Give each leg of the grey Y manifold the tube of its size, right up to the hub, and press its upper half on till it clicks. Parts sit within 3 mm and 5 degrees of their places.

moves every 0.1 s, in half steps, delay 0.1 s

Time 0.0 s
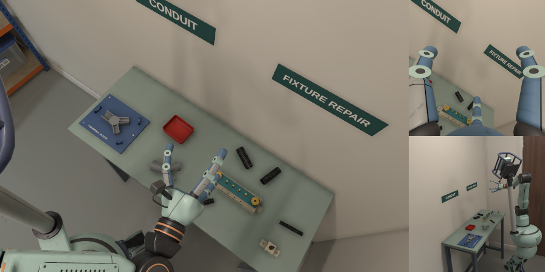C566 R503648301538507592592496462142t500418647i571541647m429541647e399611244

hold
B495499500
B483495500
B468490500
B456486500
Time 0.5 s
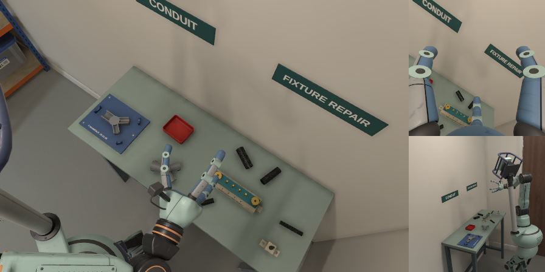C566 R501649299538508592592496462142t500418647i571541647m429541647e397611242

B452485500
B456486500
B466490500
B481495500
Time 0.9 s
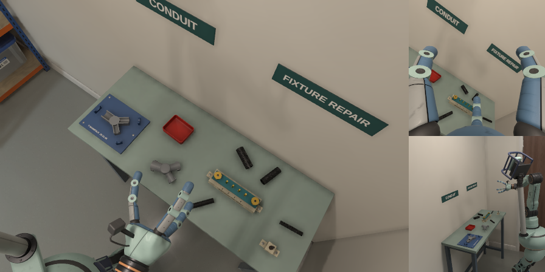C566 R485648282538507592592495462142t500418647i571541647m429541647e383611227

hold
hold
hold
hold
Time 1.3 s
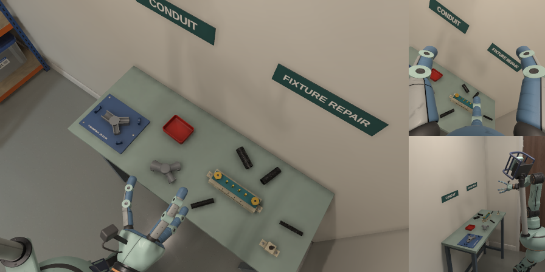C566 R484649281538507592592496462142t500418647i571541647m429541647e380611223

hold
hold
hold
R504504500t500505500i495497500m505497500
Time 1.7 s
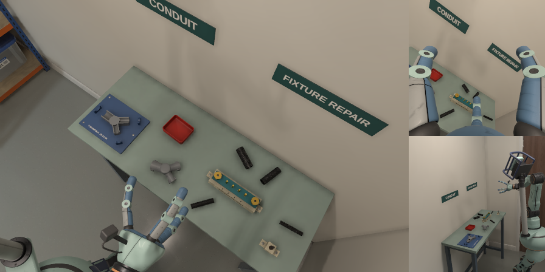C566 R484648280538507592592496462142t500418647i571541647m429541647e380611223

R506508500498502502500t500512500i490494500m510494500
R516518501496506508500t500511500i490494500m510494500
R526530501493508512500t500509499i491495499m509495499
R534538502491510516500t500506500i491495500m509495500
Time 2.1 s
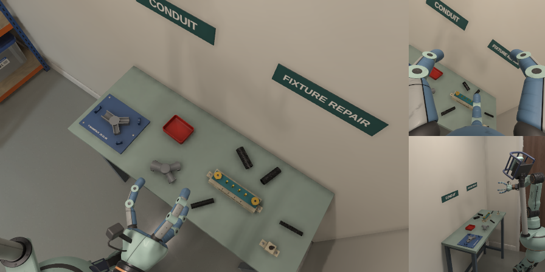C566 R486651280540511591591498460124t500430647i560535647m440535647e381610223

R538542502489512515500t500505500i490495500m510495500
R538544502489514515500t500506500i490494500m510494500
R536546500489514515500t500507500i490494500m510494500
R538546500489514515500t500508500i490494500m510494500
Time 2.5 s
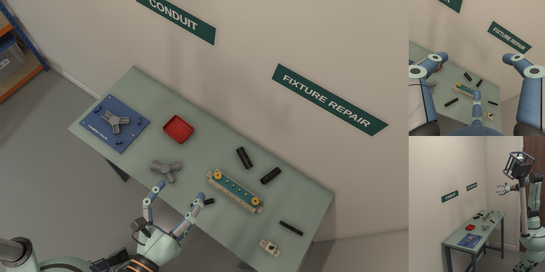C566 R495661281546522586587505451101t500437647i549528647m451528647e387609222

R540546502487512515500t500508500i490494500m510494500
R542548502487514513500t500508500i490494500m510494500
R542548502487514513500t500509500i490494500m510494500
R542550502487514513500t500509500i489494500m511494500
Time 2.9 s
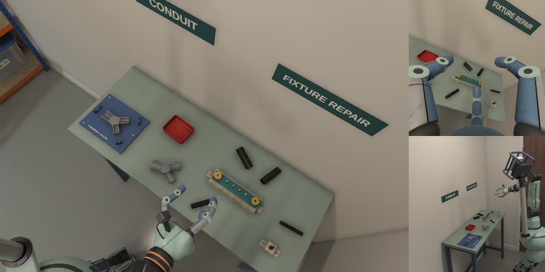C566 R504672281551535578581509442077t500447647i537521647m463521647e395608221

R544550502487514511500t500511500i489494500m511494500
R544550502485516511500t500512500i489494500m511494500
R544552502485516511500t500512500i489494500m511494500
R546554503485516511500t500512500i495497500m505497500
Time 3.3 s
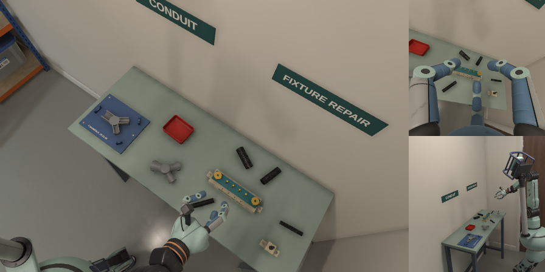C566 R514683281556547568573510433048t500461647i525514647m475514647e406608222

R546554503483516511500t500513500i495497500m505497500
R548554505483516509500t500512500
R548554503484516507500t500508497i487493495m513493495
R542548502486516505500t500504500i499499500m501499500
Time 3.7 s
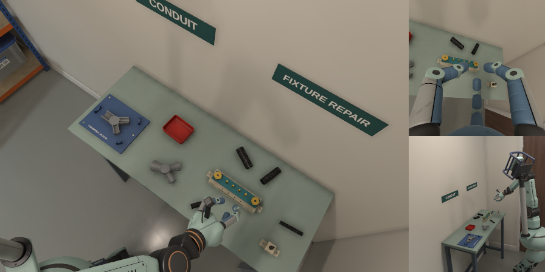C566 R526697282559560553563506423025t500477646i517510646m483510646e421610227

R538546502488514505500i502501500m498501500
R540548502486514503500
R544554504484516503500
R546554505484518503500
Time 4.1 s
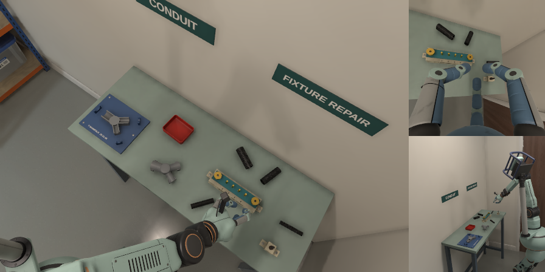C566 R534707282562566541555500417026t500478647i518511646m482511646e429613230

R548552505484518501500
R546552503484516501500
R546554503484516499500
R546550503484518497500
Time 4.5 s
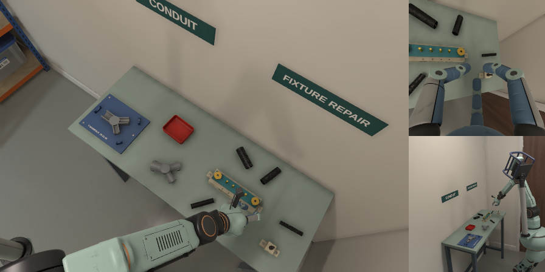C566 R544719282565572525544491411027t500478647i519511646m481511646e441619238

R546550505484518495500
R546550505486516495500
R544550504486516495500
R542550504486516493500
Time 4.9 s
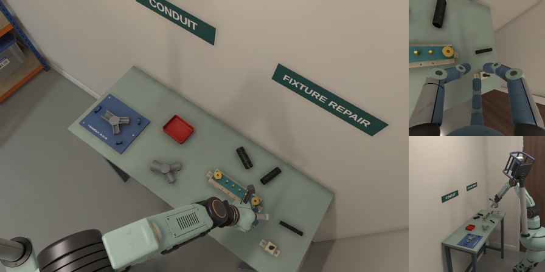C566 R555731282569572508532479408027t500479647i519511646m481511646e453627246

R542550504486516493500
R542548504486516491500
R540546502489514489500
R538546502491514489500
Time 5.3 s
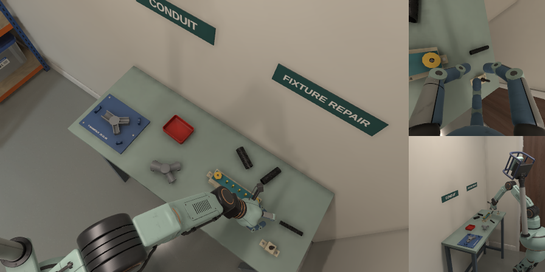C566 R565743283574567491518467407027t500479647i519511646m481511646e464642256

R536546504491514489500
R534542504491514489500
R530536504493512490500
R518524501494508492500
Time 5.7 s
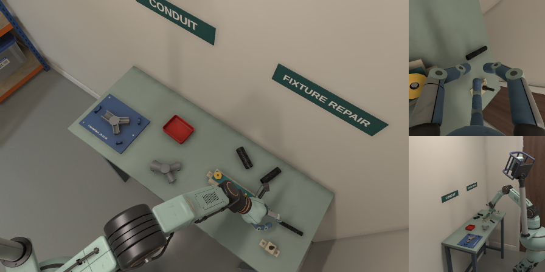C566 R572751283576561480507461408027t500479647i519511646m481511646e470652261

R508510500
hold
R500500500
hold
hold
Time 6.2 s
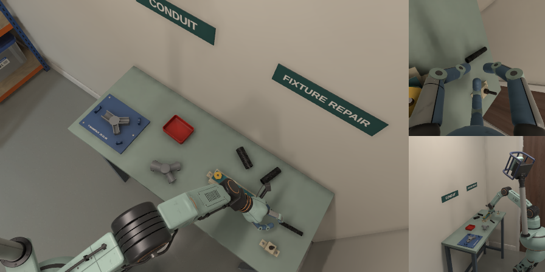C566 R574753283577559477503460409027t500479647i519511646m481511646e472658263

R516506497
R532512492
R551522487
R561526485
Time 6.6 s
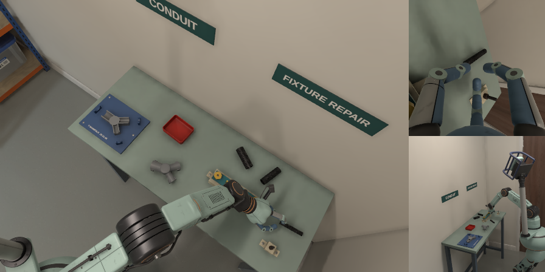C566 R579755282577559477503459409027t500479647i519511646m481511646e474660263

R559532485
R549532487
R532530492
R518526495
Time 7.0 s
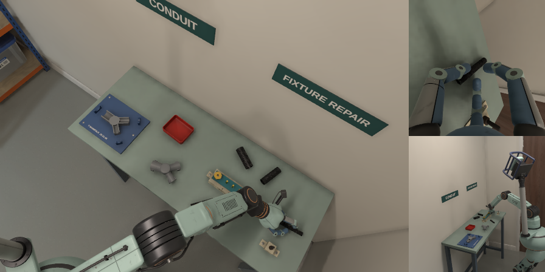C566 R591762279577559477503459409027t500479647i519511646m481511646e480672261

R508514496
hold
R500502500
hold
Rt500504500i496498500m504498500
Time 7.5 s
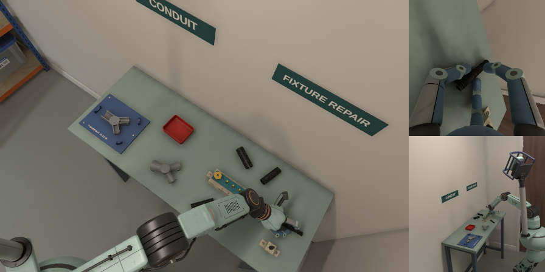C566 R592764279578559477503460409026t500480646i519511646m481511646e482676261

R500504500
R500506500t500505500i496498500m504498500
R500506500t500503500i496498500m504497500
R500506500t500500499i499499499m501498499
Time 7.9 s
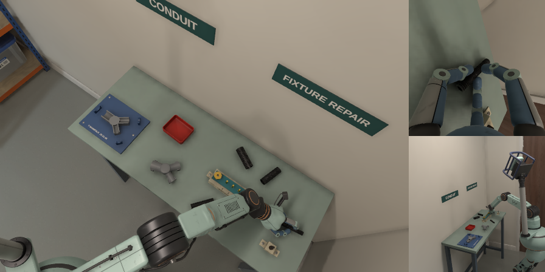C566 R592765279578559477503460409018t500485646i515509646m485510647e482676261

Rt500502499i495497498m505495497
Rt500504498i494496496m507493495
hold
R500500498t500504499i496498498
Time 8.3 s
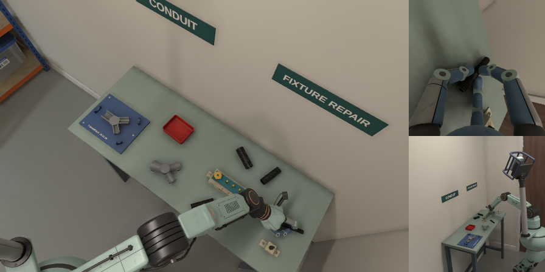C566 R592765279578559477503460409012t500486645i510506644m487510646e482677261

R500478498500498500500
R498454502500496500500m505493497
R493438520500490500500t500503499i502501502m502495499
R484434539500482500500t500502499i504502502m500496500
